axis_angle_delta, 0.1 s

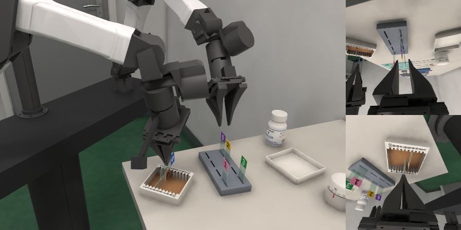R 457 -16 78, -4 40 -91, -99 -16 -3, 0. L 508 173 109, 46 -46 -76, 70 72 -1, 22. Camera 760 -473 457, -48 76 -44, 84 54 1

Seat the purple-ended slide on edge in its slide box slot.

right position: -0.1 0.0 -0.6; rotation: -0.69 0.65 -0.33 0.8
left position: 0.0 0.0 0.0
